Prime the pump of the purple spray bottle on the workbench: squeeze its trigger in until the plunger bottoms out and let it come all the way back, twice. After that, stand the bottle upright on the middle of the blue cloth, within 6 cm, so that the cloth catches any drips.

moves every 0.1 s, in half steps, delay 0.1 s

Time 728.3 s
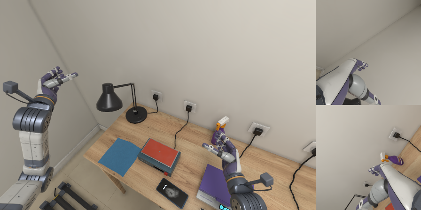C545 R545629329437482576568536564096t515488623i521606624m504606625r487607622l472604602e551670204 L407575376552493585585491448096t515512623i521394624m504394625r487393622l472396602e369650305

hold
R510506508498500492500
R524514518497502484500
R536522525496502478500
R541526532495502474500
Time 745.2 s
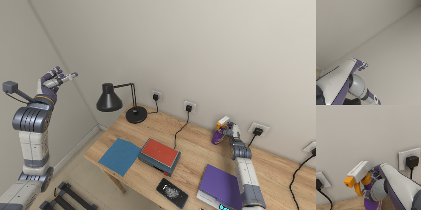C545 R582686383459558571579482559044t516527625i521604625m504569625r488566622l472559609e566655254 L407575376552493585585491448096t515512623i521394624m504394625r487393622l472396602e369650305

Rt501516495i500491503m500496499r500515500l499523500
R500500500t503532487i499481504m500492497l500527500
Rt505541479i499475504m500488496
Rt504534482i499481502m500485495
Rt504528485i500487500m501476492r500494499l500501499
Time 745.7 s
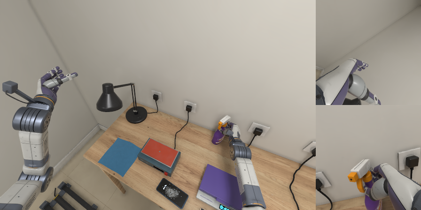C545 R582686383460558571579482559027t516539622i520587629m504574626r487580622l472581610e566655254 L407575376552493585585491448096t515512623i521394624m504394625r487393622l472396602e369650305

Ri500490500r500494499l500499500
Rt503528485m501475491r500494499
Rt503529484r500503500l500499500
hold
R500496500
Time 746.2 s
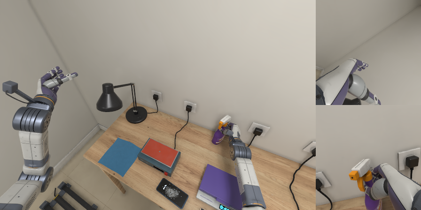C545 R582686383460558571578482559024t516539622i520581629m504574626r487575621l472582609e566655254 L407575376552493585585491448096t515512623i521394624m504394625r487393622l472396602e369650305

R497480499t503529485m501475491r500497500
R493458499500496500500r500494500
R491430500500494500500
R488412497500492500500t503530484r500503500
R472406496500490500500
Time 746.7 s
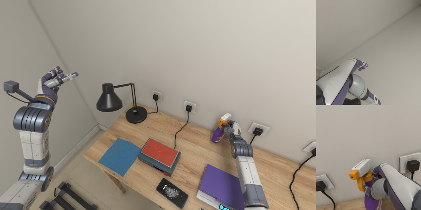C545 R581679383458558570577483561024t516538622i519581629m503573626r487574621l472581609e568654253 L407576376552494585585491448096t515512623i521394624m504394625r487393622l472396602e369650305

R453410493502486499500
R423432491501482502500t502530484r500498500l500499500
R402456488501480502500r500495500e497506493
R392478486500480500500
R390482487502480499500m502476490r500503500
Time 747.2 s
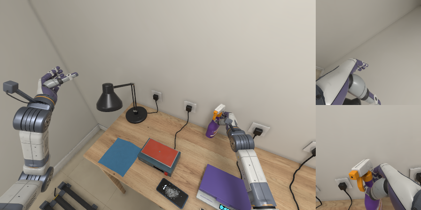C545 R566661381449558564569483570024t516538622i519581629m502572626r487576621l472581609e572651251 L407575376552493585585491448096t515512623i521394624m504394625r487393622l472396602e369650305

R388488486500480500500
R390490485500480500500
R390492487500480500500r500498500
R389492487500480500500t502529485r500494500
R389496487500480500500e473520517
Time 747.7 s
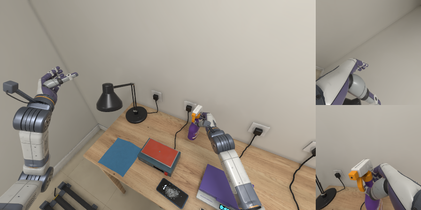C545 R537659377439558554556483581024t515538622i519581629m502572626r487578621l472580609e568655252 L407575376552493585585491448096t515512623i521394624m504394625r487393622l472396602e369650305

R388496486500480500500r500503500e469522519
R390498485500480500500e467520520
R390496487501480502500
R389496487500480500500t501529485m503475490r500499500
R389496487500480500500r500494499
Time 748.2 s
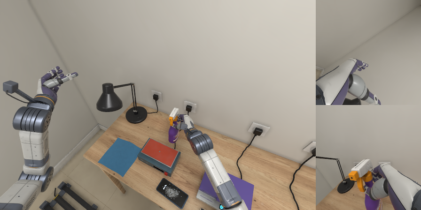C545 R508659374431558543541483590024t515538623i519581629m502572626r487578621l472580609e560660257 L407575376552493585585491448096t515512623i521394624m504394625r487393622l472396602e369650305

R389496487500480500500
R390498487500482500500i501496499r500501500
R390498485502482499500r500505501
R390496485503480501500e448512531
R390498487500480500500t502539482i500489496m500464487r501495500l500493500
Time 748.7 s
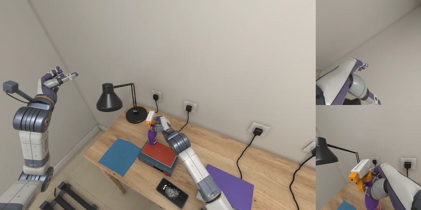C545 R479659370425558530525483595023t515538623i521578628m505573626r487576621l472580609e549663264 L407576376552493585585491448096t515512623i521394624m504394625r487393622l472396602e369650305

R389500487500480500500i500490496r500494499l500490500
R390502487500480500500
R389502487501480502500t503542478i500496499m503465484r500495499
R391506488500482500500
R390512487500480500500e438500528
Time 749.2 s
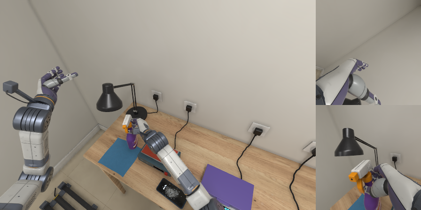C545 R450660367420558516508483598021t515537625i520574625m502571628r487572620l472571609e536664273 L407576376552493585585491448096t515512623i521394624m504394625r487393622l472396602e369650305

R404528487500480500500m504465483r500497500e446500522
R418544489500482500500e457498517
R449558495500486500500
R477564497501490502500t502541477m503464482r500497500
R493558499500494500500
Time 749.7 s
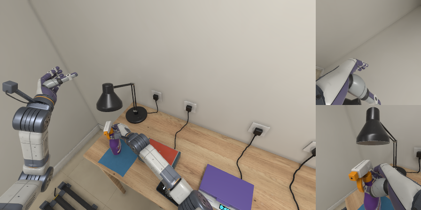C545 R426669364419558503492483598021t516537625i519575626m502571628r488568620l472571609e524663279 L406576376552493585585491448096t515512623i521394624m504394625r487393622l472396602e369650305

R497542497500496500500
R497520499r500496499
hold
hold
hold
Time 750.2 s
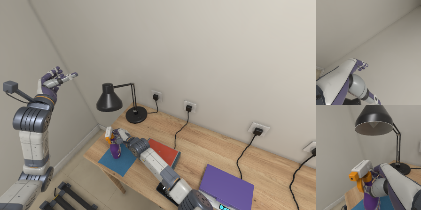C545 R425679364418558500488483598021t516537625i520575626m504571628r487568621l472571609e523663279 L407576376552493585585491448096t515512623i521394624m504394625r487393622l472396602e369650305

hold
hold
R502506499504500498500
R501514497506500499500
R503522497508500498500t500542477i501496499
R503522497508500498500
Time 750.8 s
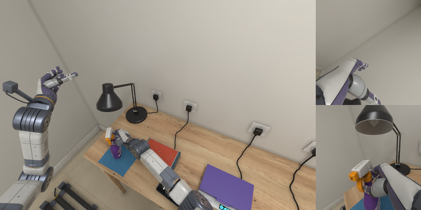C545 R425681364419558502488481597021t516537625i520575626m504571628r487567621l472571609e524663279 L407576376552493585585491448096t515512623i521394624m504394625r487393622l472396602e369650305

R503522497505500497500
R501516497505500497500
R502510499
R502506499
R502502499
